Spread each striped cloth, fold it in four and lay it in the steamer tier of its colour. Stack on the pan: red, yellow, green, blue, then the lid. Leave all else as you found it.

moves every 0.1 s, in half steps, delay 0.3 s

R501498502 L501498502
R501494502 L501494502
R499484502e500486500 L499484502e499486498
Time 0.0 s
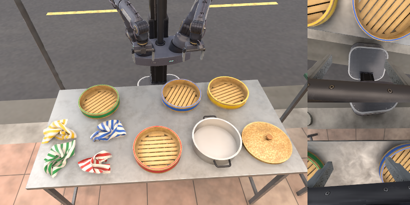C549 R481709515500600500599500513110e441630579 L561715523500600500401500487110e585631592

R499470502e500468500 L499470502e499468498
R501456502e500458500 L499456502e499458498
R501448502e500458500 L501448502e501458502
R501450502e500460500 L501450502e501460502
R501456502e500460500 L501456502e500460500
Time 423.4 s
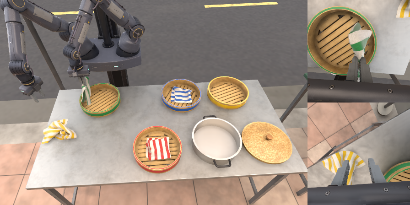C549 R331720445500600500538500593039e327608503 L391717470499600500400499493004e424606518

L515512515
L509520508
L503526503
L502534501
L502538501
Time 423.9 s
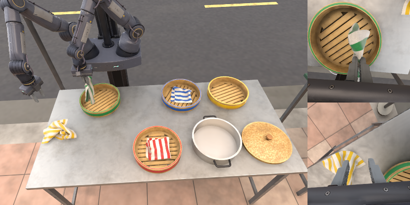C549 R331720445500600500538500593039e327608503 L394720474499600500400499493004e425605519

L502536501
L503530503
L505524503
L511516503499500504500
L520512503500500506500
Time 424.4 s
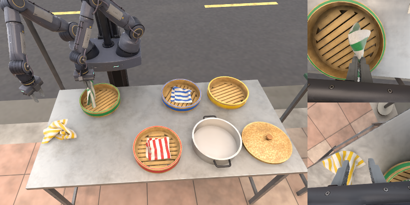C549 R331720445500600500538500593039e327608503 L395730474500600500400499493004e421610514

L526510503500500506500
L526512503500500506500
L526512505500500506500
L526514503500500506500
L524516503498500507500
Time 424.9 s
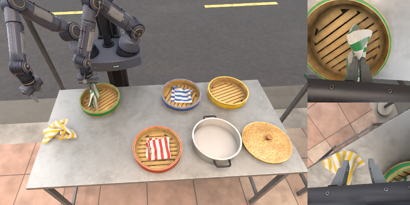C549 R331720445500600500538500593039e327608503 L399735474495600500400495493004e425610510

L524518503498500507500
L524520503500500508500
L522522504500500508500
L524524503498500509500
L522524504498500509500
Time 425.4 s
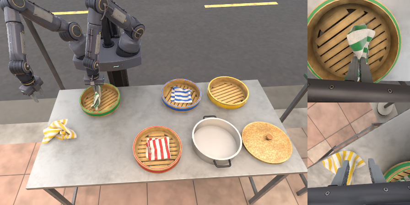C549 R331720445500600500538500593039e327608503 L405739474489599499401489493004e432611502

L522524504500500508500
L521522502500500508500
L520522503498500509500
L520522503498500509500
L518520503500500506500
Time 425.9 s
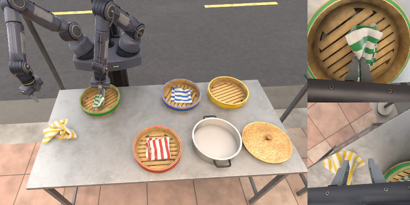C549 R331720445500600500538500593039e327608503 L411746475481598499402481493004e442615492

L518520503500500506500
L516522504500500506500
L517522501500500506500
L515520502500500506500
L514520504500500506500
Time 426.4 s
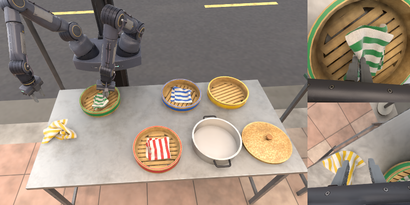C549 R331720445500600500538500593039e327608503 L416753475474597498404474494004e453622484

L511518503500500506500
L509510502
hold
hold
hold
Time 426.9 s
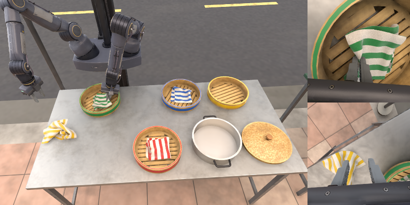C549 R331720445500600500538500593039e327608503 L419758475469595498405469493004e462628478

L501488502
L498476501
L496470501498500501500
L496470501
L494470502
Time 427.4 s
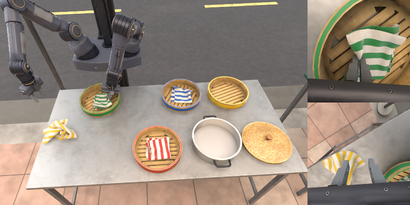C549 R331720445500600500538500593039e327608503 L419756475469595498405469493004e462626480

L492468500
L490464501499498504500
L488464501498500509500
L485462500500500513500
L483462499500500513500
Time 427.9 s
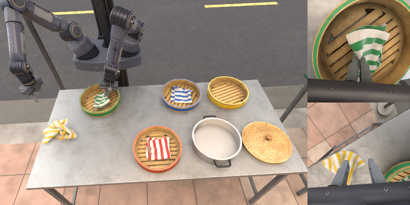C549 R331720445500600500538500593039e327608503 L417747475468595497406468493004e461618485

L479462500500500513500
L478462502499500511500
L477462500499500511500
L477464500499500511500
L477464500498500509500
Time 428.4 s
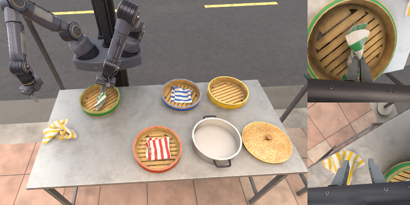C549 R331720445500600500538500593039e327608503 L411737475458591496410458494004e470614489

L478468502
L477470500
L477470498
L477470498
L475470499
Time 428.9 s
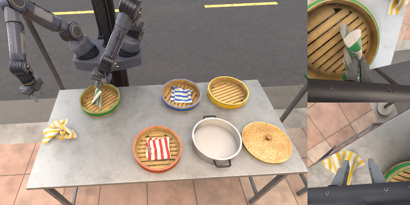C549 R331720445500600500538500593039e327608503 L405728475453588496412453494004e470610493

L473472501
L475474501
L487484500
hold
hold
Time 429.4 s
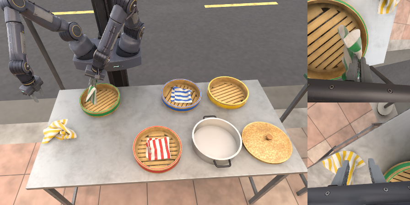C549 R331720445500600500538500593039e327608503 L397720474453588496412453494004e465605499

L501500504
hold
hold
hold
hold
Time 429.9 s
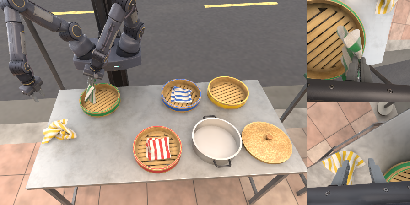C549 R331720445500600500538500593039e327608503 L397720474453588496412453494004e464604499

hold
hold
hold
hold
hold
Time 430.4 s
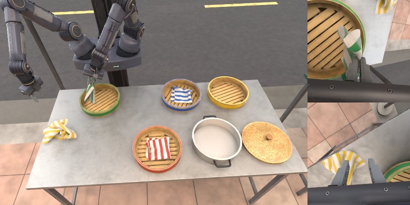C549 R331720445500600500538500593039e327608503 L397720474453588496412453494004e464605499

hold
hold
hold
hold
hold
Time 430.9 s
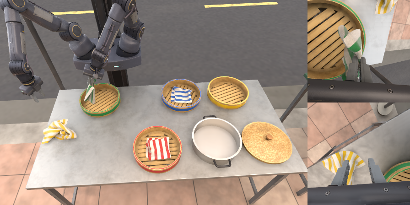C549 R331720445500600500538500593039e327608503 L397720474453588496412453494004e464605499

hold
hold
hold
hold
hold
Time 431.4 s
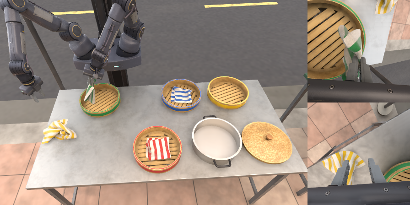C549 R331720445500600500538500593039e327608503 L397720474453588496412453494004e464605499

hold
L488488501
L473478500501500498500
L468476499
L469480501501500498500
L468482499499500498500
L466486499499500498500
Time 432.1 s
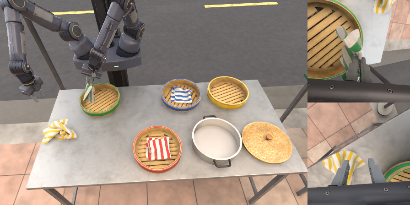C549 R331720445500600500538500593039e327608503 L393717474454589497411454494004e460603502

L467490501
L466494499499500498500
L464496498
L458500500499500498500
L456502498499500498500
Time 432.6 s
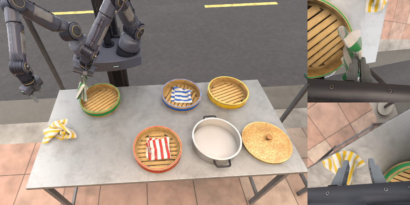C549 R331720445500600500538500593039e327608503 L384714473456590497411456494004e451602505

L452502499501500498500
L456502498
L462504499499500498500
L473506500
L482508501499500498500
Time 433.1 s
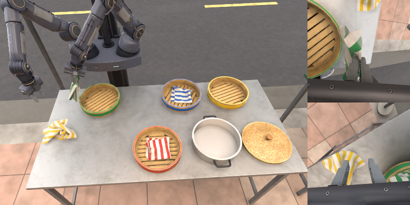C549 R331720445500600500538500593039e327608503 L371714472458591498409458494004e440605505

L490514501499500498500
L497520503499500498500
L501528502499500498500
L502536501499500498500
L502542501499500498500
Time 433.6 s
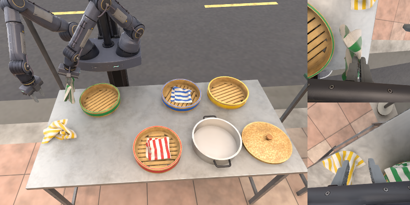C549 R331720445500600500538500593039e327608503 L365718472460592497409460494004e433608505

L503542503499500498500
L503526503499500498500
hold
hold
hold
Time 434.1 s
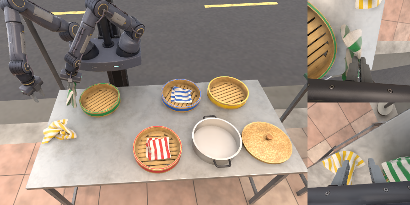C549 R331720445500600500538500593039e327608503 L365728472462593497408462494004e429614501

hold
L513502502
L528506502501500498500
L534506503
L532506503
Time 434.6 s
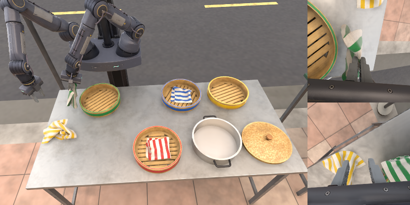C549 R331720445500600500538500593039e327608503 L365729472463593497408462494004e429614501

L530506504499500498500
L532506503
L532506503499500498500
L533506505
L533506505499500498500
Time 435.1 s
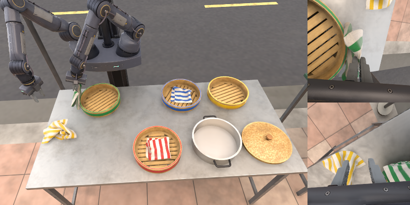C549 R331720445500600500538500593039e327608503 L374731472464593498407464493004e434613499

L532508503
L534508503501500498500
L534508503501500498500
L533506505
L533506505499500498500
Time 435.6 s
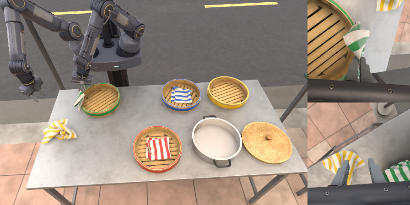C549 R331720445500600500538500593039e327608503 L382733473466594498406466493004e438612497

L532506503
L532506503499500498500
L535508505
L533508505
L532508503499500498500
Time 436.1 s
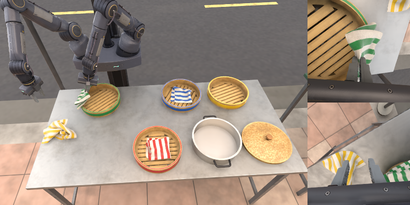C549 R331720445500600500538500593039e327608503 L391735473467595498406467493004e443612496

L532508503
L530510504501500498500
L528512504
L530514504
L530516504
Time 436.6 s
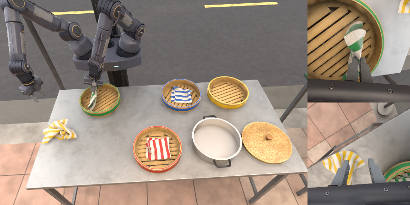C549 R331720445500600500538500593039e327608503 L400738474469595498405469494004e448612493

L528520504
L526524505
L526526503
L526528503
L526528505
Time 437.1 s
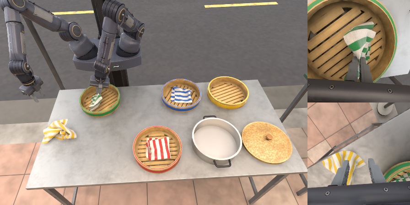C549 R331720445500600500538500593039e327608503 L407743474469595499405469493004e453615489

L524526505
L522524504
L521522502
L521520502
L521522502
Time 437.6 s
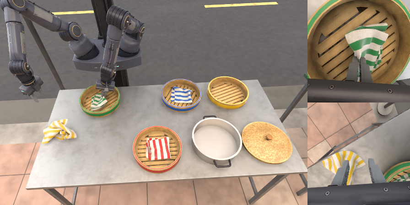C549 R331720445500600500538500593039e327608503 L414751475469595499405469493004e458622483

L520522503
L518520503
L511510503
hold
L502500501
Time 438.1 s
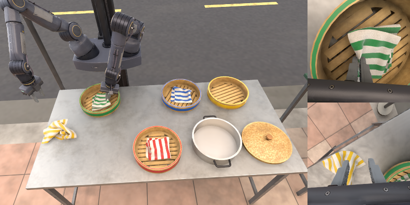C549 R331720445500600500538500593039e327608503 L419757475469595499405469493004e462627479

hold
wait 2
L505500503498500501512
L509500502498500501518
L515498502
L520498503
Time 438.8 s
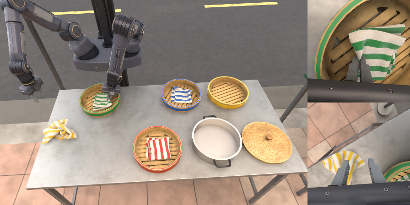C549 R331720445500600500538500593039e327608503 L420758475469595498405469494004e463628479

L522500504
L524498503
L518490503
L509480504500500500504
L503472503
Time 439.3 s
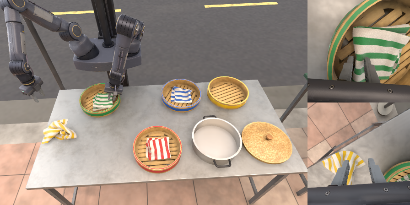C549 R331720445500600500538500593039e327608503 L425758476469595498405469494022e468628479

L501466502499500498506
L502468499500500494500
L502470499500500487500
L501472496499500484500
L498474494501500483503
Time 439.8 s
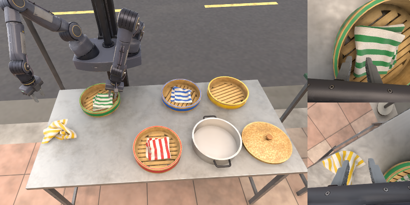C549 R331720445500600500538500593039e327608503 L426751476471596498404471494028e467620484

L497472490501500483500
L495472489502500485500
L495472489502500485500
L494472485499500484503
L491470484499500484500
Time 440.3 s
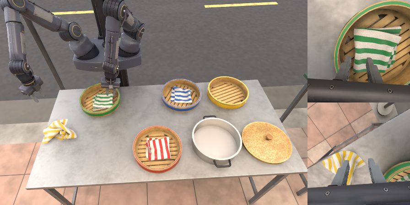C549 R331720445500600500538500593039e327608503 L425743473486599499401486493031e450611494

L492472486501500483500
L495484491
hold
L502500501
hold
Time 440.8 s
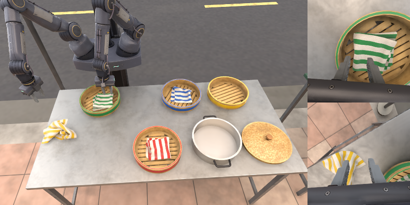C549 R331720445500600500538500593039e327608503 L423737469500600500400500493034e438608502

L499498504500498500495
L490500515501484498500
L481504528501470498489
L477504534503464497500
L477504534503464497494
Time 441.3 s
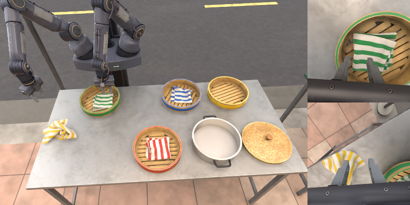C549 R331720445500600500538500593039e327608503 L422737470501600500401501488034e436608503

L478506531503464497500
L480508531503466497494
L479508529503466497500
L479508529503466497497
L481510528503464497500
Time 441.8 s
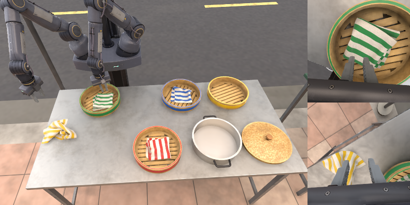C549 R331720445500600500538500593039e327608503 L416739479503600504410505456011e426610509

L483510526503464497494
L483510526503464497500
L483510526503464497500
L484512523503464497500
L483514521503466497500
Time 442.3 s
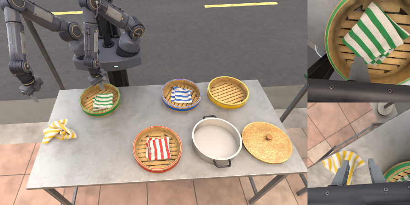C549 R331720445500600500538500593039e327608503 L410742486504600508430509429000e418613514

L485514521503466497500
L486516523503466497500
L487518520503464497500
L487520518503464497500
L489520518503464497500
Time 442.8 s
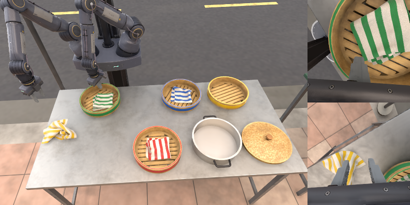C549 R331720445500600500538500593039e327608503 L405746492504599513459514410000e411617517

L490518515503468497500
L495512510502480499500
hold
hold
hold
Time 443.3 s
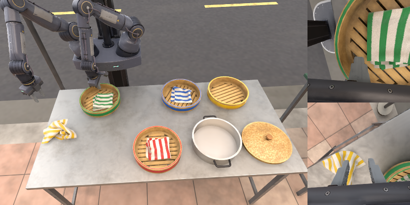C549 R331720445500600500538500593039e327608503 L402751496503598517487517402000e407621517

L501502502
L501506502
L501508502
L502510501
L502510501
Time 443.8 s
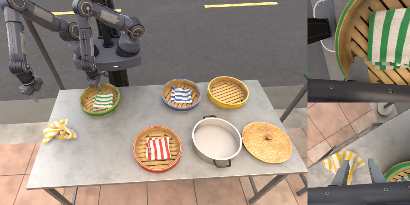C549 R331720445500600500538500593039e327608503 L402752496502598517487517402000e407622517

L501510502
L501510502
L502510501
L502510501
L501510502
